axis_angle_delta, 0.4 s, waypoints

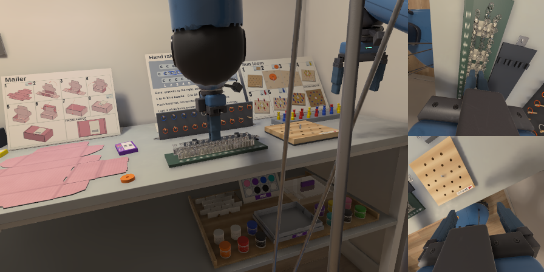R 435 -187 163, 14 0 -99, 0 -100 0, 94. L 417 216 57, 0 0 -100, 95 32 0, 7. Base. Camera -231 215 250, 96 5 -28, 3 -100 -8

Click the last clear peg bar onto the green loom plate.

right position: 0.0 0.0 0.0
left position: 0.0 0.0 0.2; gripper: 2.2
base: 0.0 0.0 0.0
